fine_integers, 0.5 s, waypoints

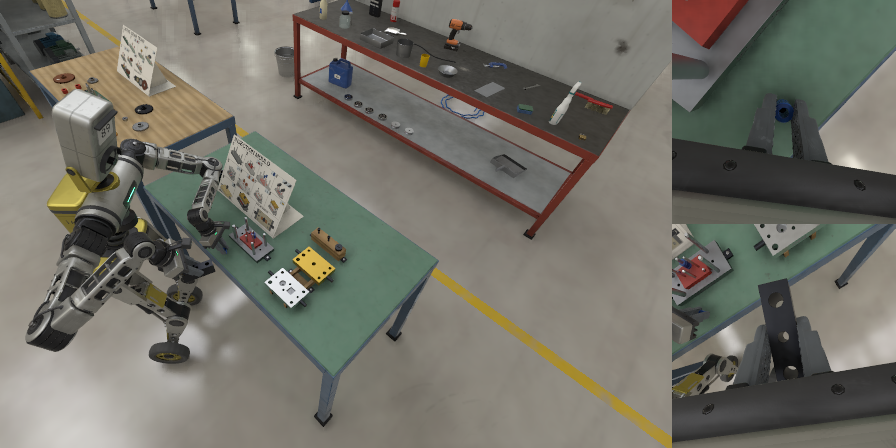R 393 -291 1161, 45 21 -86, 42 -91 0, 26. L 383 -15 875, 33 -9 -94, -27 -96 -1, 16. Base. Camera 736 -887 2108, 8 63 -77, 100 -5 7
39333,-29075,116055,-28584,-6331,-7693,2571,38289,-1543,87488,30251,-4164,5333,1647,0,0,0

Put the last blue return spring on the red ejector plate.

39268,-29063,116265,-28574,-6331,-7729,1358,39692,-1005,92859,29740,-5961,5270,31,1,1,2
